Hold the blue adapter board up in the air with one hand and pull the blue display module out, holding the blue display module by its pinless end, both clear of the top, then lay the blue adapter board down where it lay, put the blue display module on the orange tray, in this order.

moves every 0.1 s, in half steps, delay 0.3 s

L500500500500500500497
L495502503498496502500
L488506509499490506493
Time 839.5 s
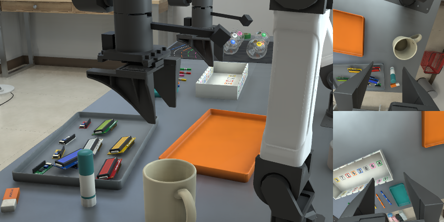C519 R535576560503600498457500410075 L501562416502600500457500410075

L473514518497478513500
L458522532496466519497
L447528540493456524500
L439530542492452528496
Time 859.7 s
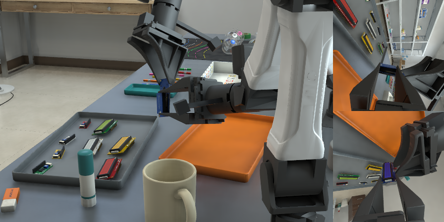C519 R501568478479583449554466423035 L499574469424527558497408540041

R498498502500502500500
hold
R500498500
R500498500500500500510
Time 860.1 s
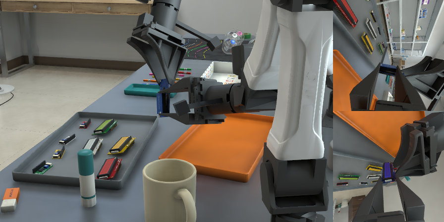C519 R501568478479583449553466422035 L499574469424527559498408539041

hold
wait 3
R498496498 L500502498501496496500
R495496497498500502500 L500504500508494488500
R489498498 L502502500516492480500
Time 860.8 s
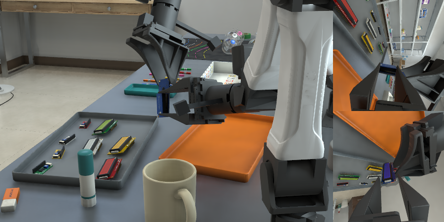C519 R502568478479584449553466423045 L499574469424527559497408539041

R489500494498500502500 L505496503523492475500
R486502491497500503500 L506494507527490472500
R488506490497500503500 L506494507528490469500
R487510488497500503500 L505494505526490470500
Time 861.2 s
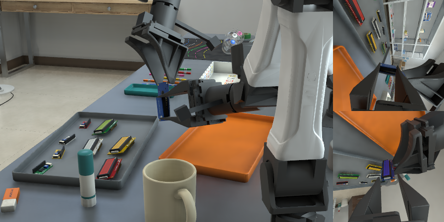C519 R501568478478583449554466423045 L499576469425532557487407535041

R489512488497500503500 L505494503526490470500
R491516488496500501500 L501492504521492475500
R494516491 L501492504516494480500
R496512493 L498490502512496489500
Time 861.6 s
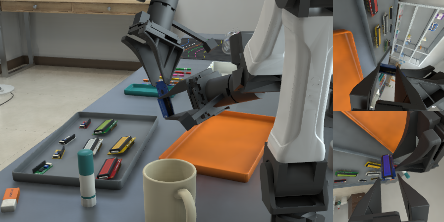C519 R498568476476581447555467423045 L500576469428537558467407519041

hold
L498492502504498499500
hold
hold
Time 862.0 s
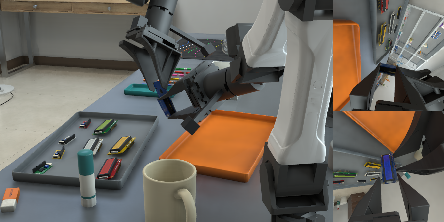C519 R497570475476581447555466424045 L500576469430541559456411510041

R503500493498498500500
R507496492496498499500
R507498494496498499500
hold
hold
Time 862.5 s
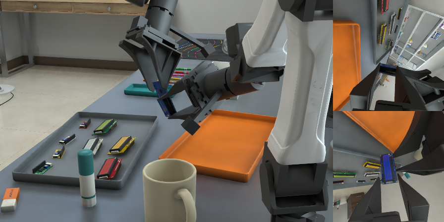C519 R497569475476581446555466424045 L501576469430541559456411510041

hold
R502490498498500502460
R502490498498500502460
R500492498498500502462
hold
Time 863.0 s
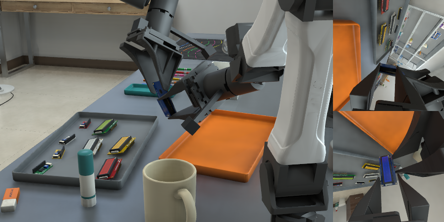C519 R498570474477580445555464425045 L501577469430541559456411510041

R504492499498500500500 L496492501502498502500
R509492502500500498500 L493492495501496504500
R519494504501498494500 L489494488495494507500
R531496510504500489500 L485498479492492510500
R542498513505500485500 L481500471486490513500
R549502518506500482500 L480504463483488516500
R551504520506500480500 L477506460480488519500
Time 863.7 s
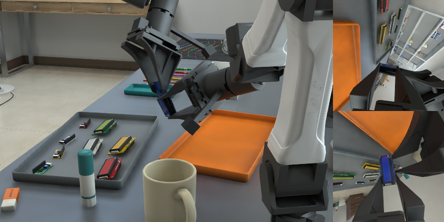C519 R498570475477580445555464424035 L500577469430541558456411510041

R549506518 L477508462478490519500
R529504512503500487500 L488502482483498516500
R519498510 L492498493487502515500
R512494508 L493498495488502513500
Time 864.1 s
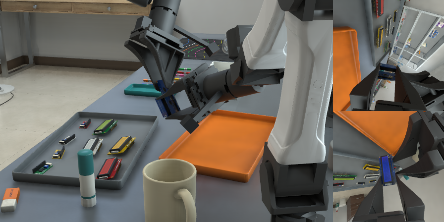C519 R501570477479582446554464424035 L499576466426540555462409515041

R507494505 L495500495490502510500
hold
L497500497497500505500
R500492502
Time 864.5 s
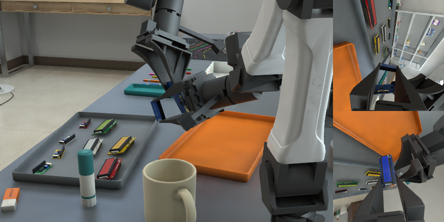C519 R505571478484584448551462423035 L497577464423538552471407524041

L500502498
hold
R508490507500498502500 L497504497502498498500
R519488514502496502500 L493504495505494493500
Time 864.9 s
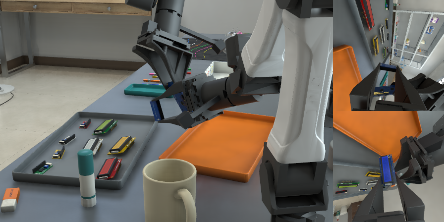C519 R506571478485584448551462423035 L497576464422536551474407527041

R532488524504494501500 L484506493514488487500
R541488530506494501500 L472506492522480479500
R537488529506494501500 L463504490529474471500
R523490520504496501500 L459504489534470466500
R511494512 L456506487535468464500
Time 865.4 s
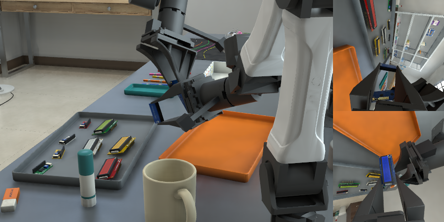C519 R509570480486585449553463424035 L496578463422538550469408523041

L458508487535468464500
R503496503 L461506488535468464500
L461504488535468464500
R502496502504498501500 L458504487535466464500
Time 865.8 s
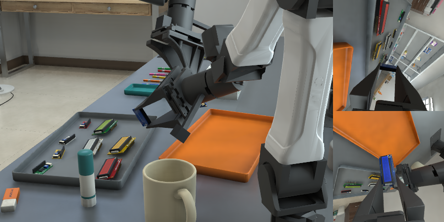C519 R513569484487586451555465424035 L488579461422545543449414497041

R507502503509492502500 L458508487533468464500
R515512503519486502500 L458510487533468464500
R524526499529476500500 L458510485533468462500
R532534497536468498500 L460508486535468464500
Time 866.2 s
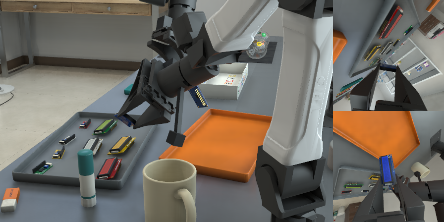C519 R514569484488587452555465424035 L481580458425554538434433466041

R537538502540462497500 L461508488535468464500
R536532506541460499500 L461512488532470467500
R535528509543460499500 L457518489530472467500
R533522509542458497500 L456528487527474472500
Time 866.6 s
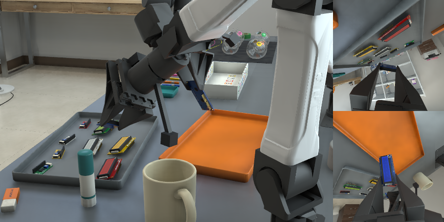C519 R518573484493594465566478428035 L473582456431563536431459440041

R529518510542458495500 L456538487522480477500
R526512509540458495500 L463540488515486484500
R522506507540456497500 L472534492510490490500
R522504507538458496500 L481520498507494494500
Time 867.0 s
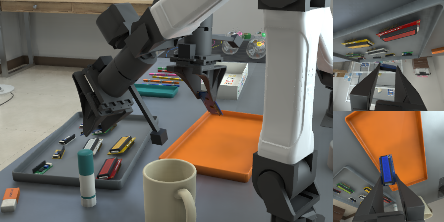C519 R524578486499600491583496444035 L465585454439569537438487422041

R524510507535462492500
R529522510532468489500
R536536513530474485500
R536540515525482484500
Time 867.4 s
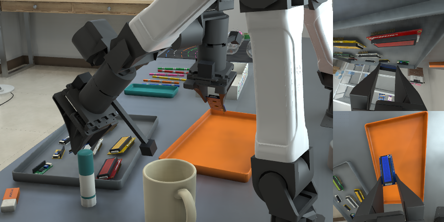C519 R528580487500599517595505470035 L460592451442572538443498418041

R529532510518488488500
R518520506511492494500
R509510504
R504506501503498497500
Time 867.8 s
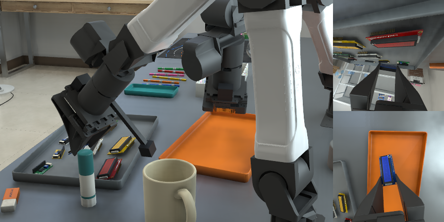C519 R534585489503594535599501488035 L460593451442572538444498417041

hold
hold
L494506501
L494514501500500500500
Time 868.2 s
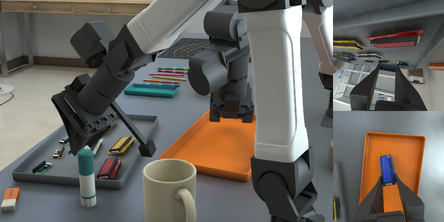C519 R537588489505592539600499490035 L460593451442572538444498417041

L498524500498500500500
L502532498
L501534494
L501532496498500498500
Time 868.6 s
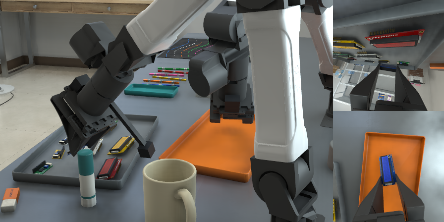C519 R537588489505592539600498490035 L459593452442572538444498417041

L502526500
L502518500
hold
L503512495
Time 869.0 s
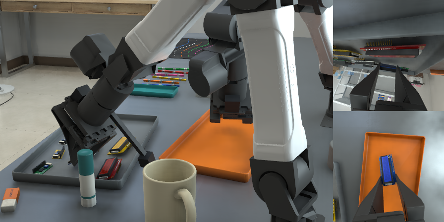C519 R537588489505592539600498490035 L460599451442572538444498417041

hold
hold
L503512497498500498510
L503512497498500498507
hold
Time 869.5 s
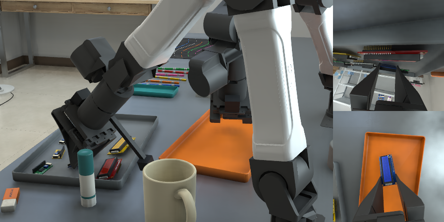C519 R537588489505592539600498490035 L459600452442572538444498417041

hold
hold
hold
R500500500502500500509 L505496495
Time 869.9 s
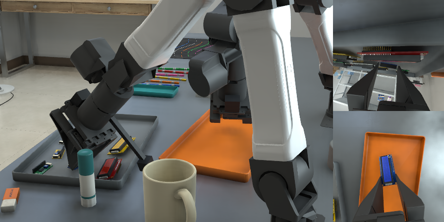C519 R537588489505592539600498490035 L459600452442572538444498417048

L507482494498500498504
R500506500502498500500 L511458494
R500512500 L510434492502500502508
R500522500504498499509 L513410485
R500530502 L515400476
R500532502 L514408472
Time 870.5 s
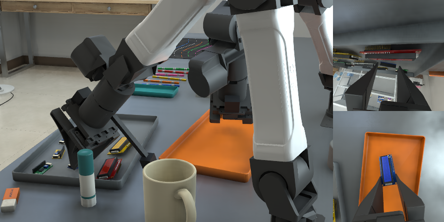C519 R537588489505592539600498490035 L461598450443574537444498417052

R500526502504500499500 L515428474
R500522502 L511460483
R500520502
R500526500
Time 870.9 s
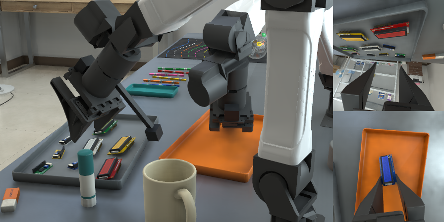C519 R537593489506592540600498491036 L463581447442572538444498417060

R500528498
R500528498
R498524498 L498492498
hold
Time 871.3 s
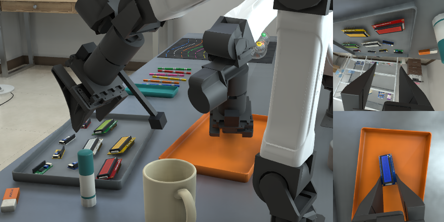C519 R537595490506591541600498491036 L465577445442573538444498417060

hold
hold
R497516497
R497518497
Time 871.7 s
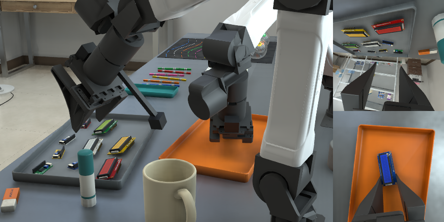C519 R537598490506591541600498491036 L465577444442573538444498417060

R498518498
R498518498
hold
hold
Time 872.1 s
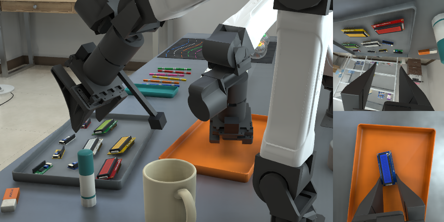C519 R537599490506591542600498491036 L465577444442573537444498417060

R498508498500500500510
R498502500
R498500498
R500496498
R500492498
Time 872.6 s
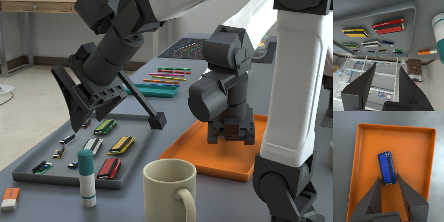C519 R537599490506591542600498490046 L465577444442573537444498417060

R498484498
R497466497
R500448500498500502507
R503432514499500504500
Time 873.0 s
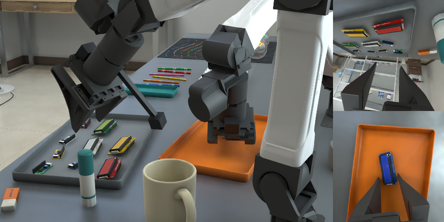C519 R537598490506591542600497491046 L465577444442573537444498417060

R508426529497500507512
R513424550496500511500
R515428570497500513500
R513440569496500511500
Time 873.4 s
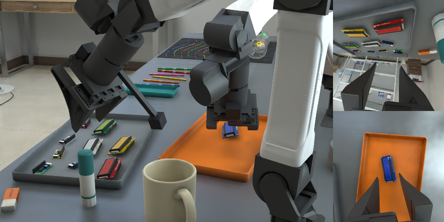C519 R537589491505591542600498490059 L465577444442573537444498417060

R509456549498500509500
R504476526
R503490512
hold
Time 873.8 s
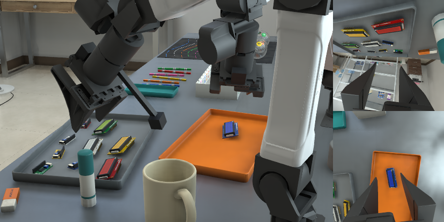C519 R539577502498592539599506490059 L465577444442573538444498417060

hold
hold
hold
hold
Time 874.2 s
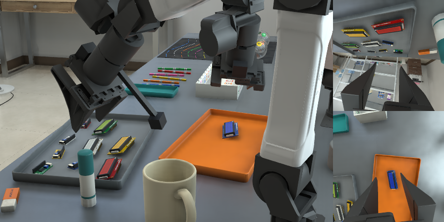C519 R540575504498592539599507490059 L465577444442573538444498417060

hold
hold
hold
hold
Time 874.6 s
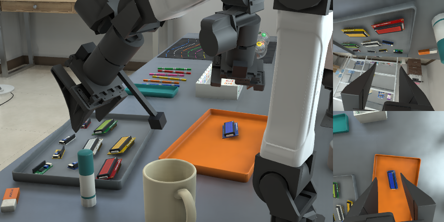C519 R540575504498592539599507490059 L465577444442573538444498417060

hold
hold
hold
hold
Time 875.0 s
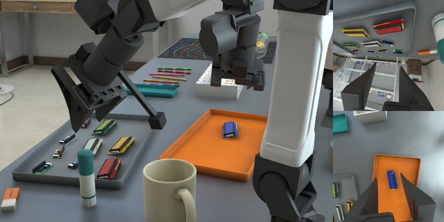C519 R540575504498592539599507490059 L465577444442573538444498417060

done
